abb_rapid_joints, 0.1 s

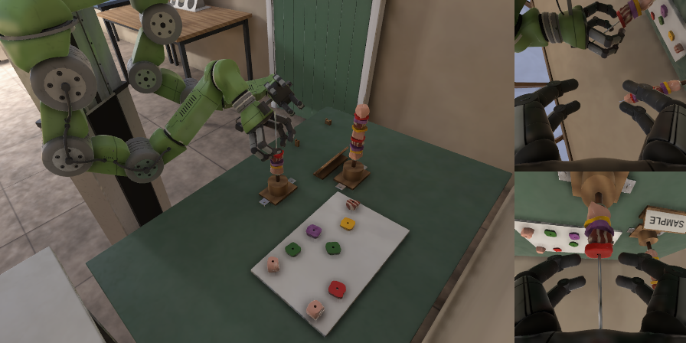R joints -45 -21 65 85 5 -126 -1, 492 -10 165, 67 -22 -71, 31 95 0, 48, tips 18 -32 130, 18 32 131, -18 30 130, -18 -30 131. L joints 37 -32 71 51 151 -126 -78, 463 189 214, 41 -87 28, 62 4 -79, 60, tips 18 38 139, 18 -38 138, -18 -38 138, -18 38 139. Torso joints 590. Base. Camera 649 -670 670, -26 72 -65, 96 28 -7
T_ROB_R: MoveAbsJ [-44.8,-21.3,64.7,85.1,4.5,-125.6,-0.7], vmax, fine, tool0;
T_ROB_R: g_MoveTo 47.6;
T_ROB_R: Set_thumb [18.3,-32.1,130.3];
T_ROB_R: Set_index [18.4,31.5,131.1];
T_ROB_R: Set_middle [-18.4,29.8,130.2];
T_ROB_R: Set_ring [-18.4,-29.6,130.6];
T_ROB_L: MoveAbsJ [36.7,-32.3,70.8,50.8,150.9,-126.1,-78.2], vmax, fine, tool0;
T_ROB_L: g_MoveTo 60.3;
T_ROB_L: Set_thumb [18.4,38.2,138.6];
T_ROB_L: Set_index [18.4,-38.1,138.4];
T_ROB_L: Set_middle [-18.4,-38.1,138.5];
T_ROB_L: Set_ring [-18.4,38.2,138.6];
Set_torso [589.9];
Set_base [0.0,0.0,0.0];

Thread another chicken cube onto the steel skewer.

T_ROB_R: MoveAbsJ [-45.1,-23.2,65.1,87.5,4.8,-125.1,-2.8], vmax, fine, tool0;
T_ROB_R: g_MoveTo 47.7;
T_ROB_R: Set_thumb [18.3,-32.2,130.7];
T_ROB_R: Set_index [18.4,32.2,131.0];
T_ROB_R: Set_middle [-18.4,31.0,130.3];
T_ROB_R: Set_ring [-18.4,-30.8,130.6];
T_ROB_L: g_MoveTo 60.1;
T_ROB_L: Set_index [18.4,-38.1,138.5];
T_ROB_L: Set_ring [-18.4,38.1,138.6];
Set_base [0.1,-0.2,0.0];
